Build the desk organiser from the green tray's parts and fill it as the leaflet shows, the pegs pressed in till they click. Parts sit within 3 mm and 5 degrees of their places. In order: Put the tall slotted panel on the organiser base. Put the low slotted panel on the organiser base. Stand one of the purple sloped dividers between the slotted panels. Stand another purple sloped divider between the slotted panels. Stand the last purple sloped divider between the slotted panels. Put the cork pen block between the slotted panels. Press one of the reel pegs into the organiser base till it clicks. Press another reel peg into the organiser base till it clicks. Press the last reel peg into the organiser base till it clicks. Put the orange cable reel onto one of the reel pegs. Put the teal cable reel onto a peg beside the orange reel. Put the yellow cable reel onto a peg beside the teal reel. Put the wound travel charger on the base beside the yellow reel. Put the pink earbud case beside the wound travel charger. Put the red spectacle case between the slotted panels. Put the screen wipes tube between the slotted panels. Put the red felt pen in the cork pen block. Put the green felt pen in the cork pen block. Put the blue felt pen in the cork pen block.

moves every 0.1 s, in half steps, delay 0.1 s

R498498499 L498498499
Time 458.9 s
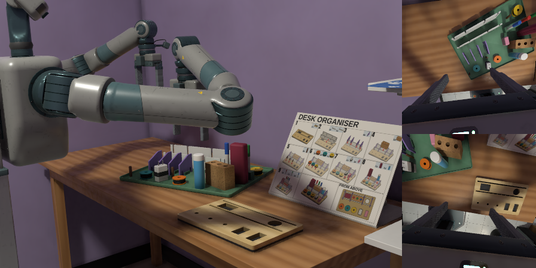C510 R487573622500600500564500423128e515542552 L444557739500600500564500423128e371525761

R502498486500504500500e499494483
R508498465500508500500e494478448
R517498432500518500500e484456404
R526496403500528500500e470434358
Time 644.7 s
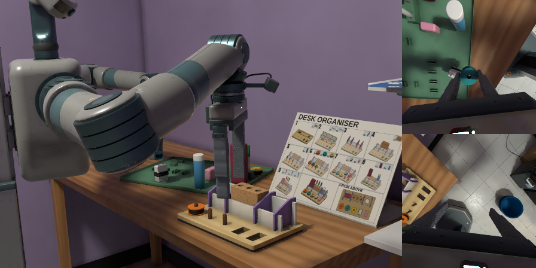C510 R512573492500600500472500404128e468529423 L453605688499600500466500406050e387533739

L563498368
L565500369
L565500369
L565500369e660500433
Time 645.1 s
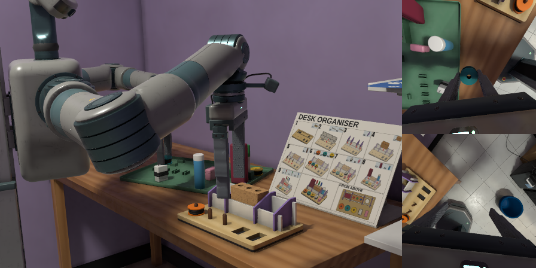C510 R512573492500600500472500404128e468529423 L463605668499600501466500406050e412533735

L563500368e655500424
L563500368
L563500368
L565502369
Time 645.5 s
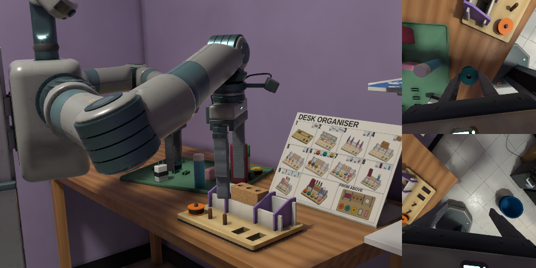C510 R512573492500600500472500404128e468529423 L473605648499600501466500406050e436533723

L565504369
L565504369
L563508368
L562510370
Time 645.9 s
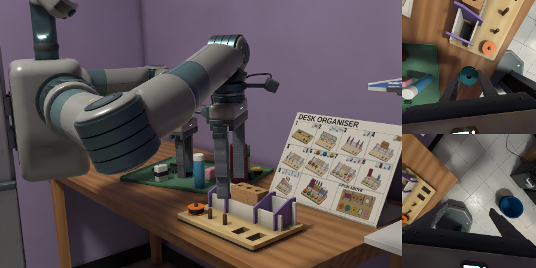C510 R512573492500600500472500404128e468529423 L483606628499600501466500406050e456535707

L558512375
L556514385e576508388
L550518398
L542520410
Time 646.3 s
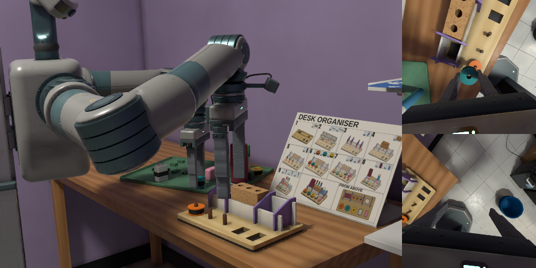C510 R512573492500600500472500404128e468529423 L492608608499600501466500406050e470537690

L533522426
L527526441
L520530460
L512534472
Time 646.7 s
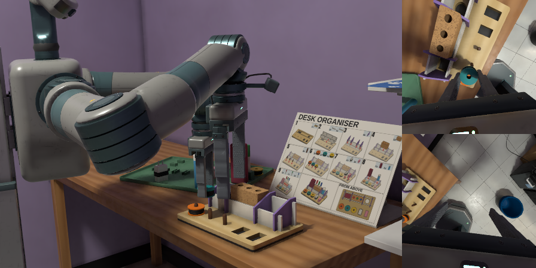C510 R512573492500600500472500404128e468529423 L498611595499600500466500406050e476539677

L506530487
L500524494
L499516498
L498510499
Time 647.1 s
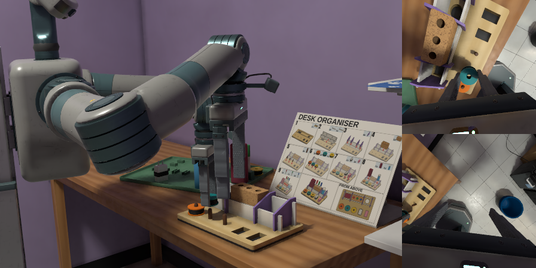C510 R512573492500600500472500404128e468529423 L500616592500600500465500406050e477542674

hold
hold
L498500501
hold
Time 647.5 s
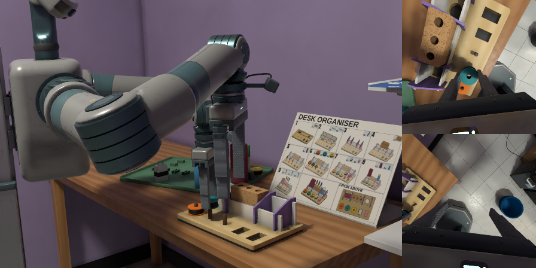C510 R512573492500600500472500404128e468529423 L500618592500600500465500406050e477543674

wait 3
L498500501
L498502501
L498506501
L498508499
L498510499
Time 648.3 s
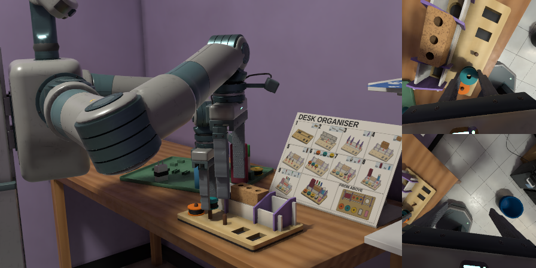C510 R512573492500600500472500404128e468529423 L500619592500600500465500406050e477544674

L498512499
L498514501
L498514501
L498514501
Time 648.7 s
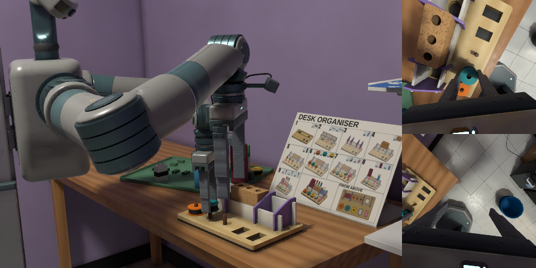C510 R512573492500600500472500404128e468529423 L500621592500600500465500406050e477545673

L498512501
L498512501
L498512501
L498514501
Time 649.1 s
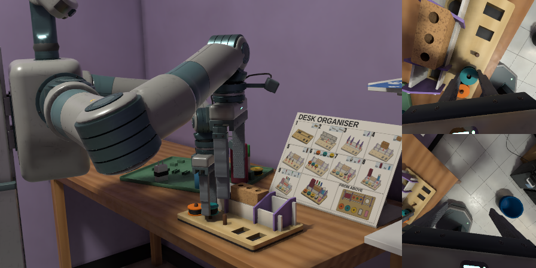C510 R512573492500600500472500404128e468529423 L500623592500600500465500406050e477547673

L498514499
L498514499
L498512499
L498512501
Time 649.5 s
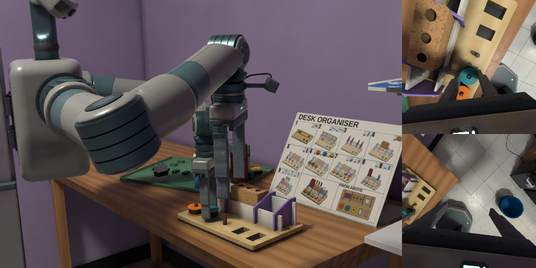C510 R512573492500600500472500404128e468529423 L500625592500600500465500406050e477548673

L498512501
L498510501
hold
hold
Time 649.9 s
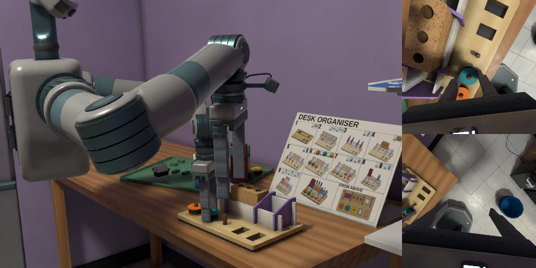C510 R512573492500600500472500404128e468529423 L500627592500600500465500406050e477550673

L498500501500500500514
hold
hold
hold
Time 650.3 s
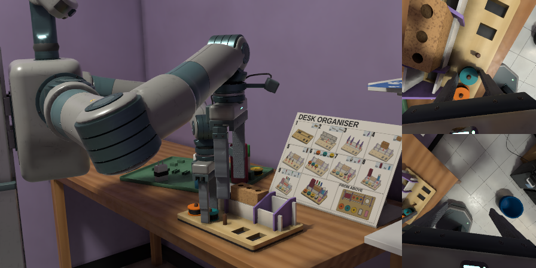C510 R512573492500600500472500404128e468529423 L500628592500600500465500406064e477550673

L498494501
L499474504
L500450508
L497422524
L496402543e492430535
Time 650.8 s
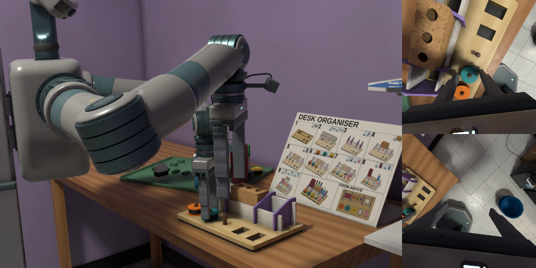C510 R512573492500600500472500404128e468529423 L500624592500600500466500406064e477548674

L495394569e480424557
Re502498501 L495396590
L494404609
L492414623
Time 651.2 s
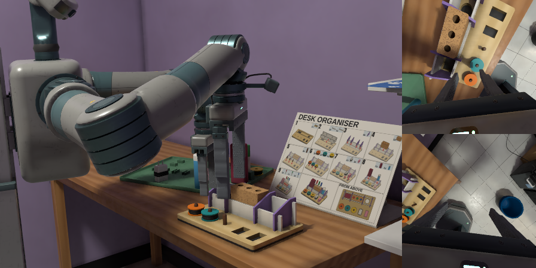C510 R512573492500600500472500404128e468529423 L500608602500600500466500406064e474538682

L492426631
L491436635
L492442639
L491448641
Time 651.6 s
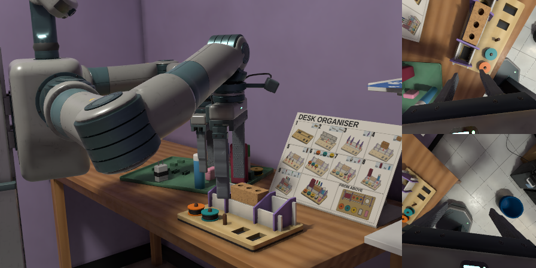C510 R512573492500600500472500404128e468528423 L499597622500600500465500406064e464530697

L492452643
L491458641
L493464633
L493472621
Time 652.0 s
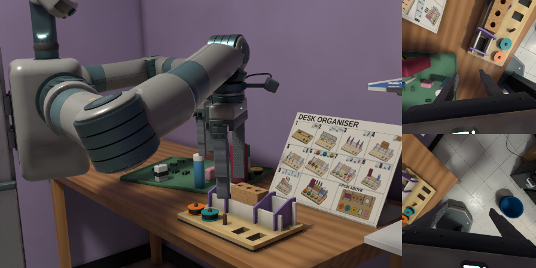C510 R512573492500600500472500404128e468528423 L499590643500600500465500406064e451526712

L494478602
L494488586
L496496565
L495502546
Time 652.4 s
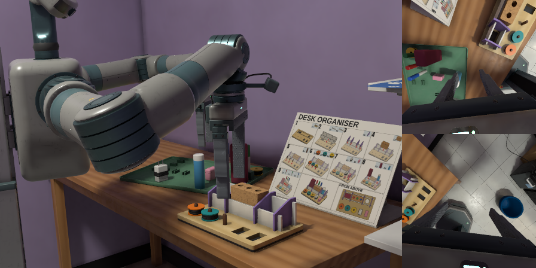C510 R512573492500600500472500404128e468528423 L498587659500600500465499406064e441526720

L497510532
L496516520e487504509
L497520512
L496520505
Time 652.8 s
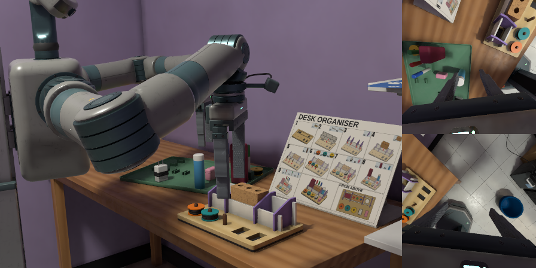C510 R512573492500600500472500404128e468528423 L498589664499600500465500406064e437526722

L498514501
L498510501
hold
hold
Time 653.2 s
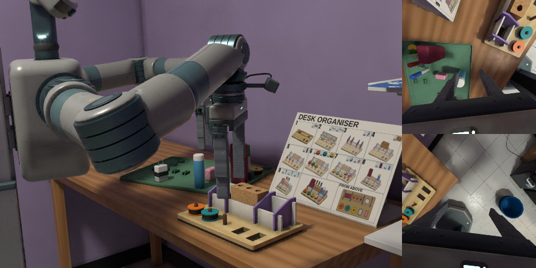C510 R512573492500600500472500404128e468529423 L498591664499600500466500406064e437527723

hold
hold
B500500495
B499500480
B498499462
